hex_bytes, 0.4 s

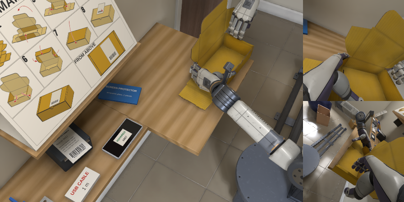R 367 889 1038, 2 100 3, -57 4 -82, 60, tips 15 9 124, 21 84 126, 4 84 125, -13 85 122, -27 86 110. L 236 936 877, 45 41 79, 89 -11 -44, 96, tips 21 30 113, 21 -123 113, 4 -122 115, -13 -120 114, -28 -116 93. Base. Camera 1809, 0 79 61, 100 0 0

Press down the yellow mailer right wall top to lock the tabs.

8067648FE8E48008015F7800800800800800800800800800800800800800800800800800800800800800000800800800800800800800800800800800800800800800800800800
